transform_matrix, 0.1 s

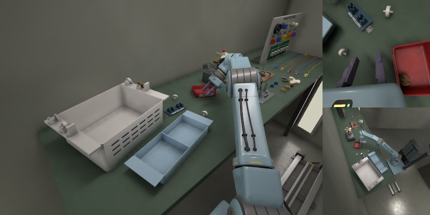R 547 -426 953, 32 62 -71, 87 -50 -4, 42. Base. Camera 63 280 1387, 64 -54 -55, -64 -77 0
matrix: 0.381 0.868 0.320 0.547 0.607 -0.495 0.622 -0.426 0.698 -0.042 -0.715 0.953; gripper: 0.042
base: 0.000 0.000 0.000

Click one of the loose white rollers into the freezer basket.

matrix: 0.273 0.938 0.216 0.535 0.649 -0.345 0.678 -0.403 0.710 -0.045 -0.703 0.954
